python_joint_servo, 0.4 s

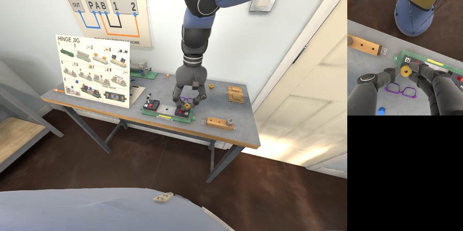R joints 130 11 -101 124 -65 31 93, 497 111 81, -1 -1 -100, -39 92 0, 19, tips 0 -22 176, 15 19 177, -15 20 178. Torso joints 463. Base. Camera 128 27 427, 61 25 -75, 38 -93 0
arm.servo_j([2.261, 0.190, -1.771, 2.156, -1.130, 0.536, 1.616])
arm.gripper.move(0.019)
arm.move_thumb(0.000, -0.022, 0.176)
arm.move_index(0.015, 0.019, 0.177)
arm.move_middle(-0.015, 0.020, 0.178)
torso.move(0.463)
base.move(0.000, 0.000, 0.000)

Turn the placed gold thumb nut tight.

arm.servo_j([2.223, 0.203, -1.720, 2.167, -1.180, 0.512, 2.384])
arm.gripper.move(0.004)
arm.move_thumb(0.000, -0.012, 0.173)
arm.move_index(0.015, 0.013, 0.175)
arm.move_middle(-0.015, 0.011, 0.176)
torso.move(0.462)
